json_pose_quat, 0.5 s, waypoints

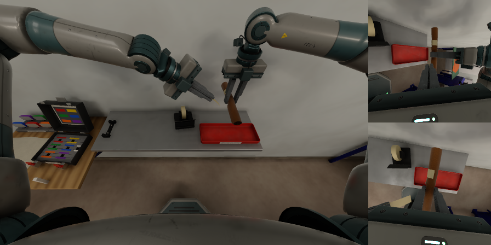R 538 -202 1150, 0 0 -100, 0 -100 0, 27. L 496 -97 1203, 15 -75 -64, 15 -62 77, 2. Base. Head 0 52. Camera 132 -1 1508, 62 0 -79, 0 -100 0
{"right": {"position": [0.538, -0.202, 1.150], "rotation": [0.001, -1.000, -0.002, -0.001], "gripper": 0.027}, "left": {"position": [0.496, -0.097, 1.203], "rotation": [0.423, 0.900, 0.102, 0.034], "gripper": 0.002}, "base": [0.000, 0.000, 0.000], "head": [0.000, 0.900]}

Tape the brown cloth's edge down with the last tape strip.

{"right": {"position": [0.538, -0.202, 1.152], "gripper": 0.000}, "left": {"position": [0.485, -0.152, 1.212], "rotation": [0.493, 0.870, 0.002, 0.000], "gripper": 0.000}}
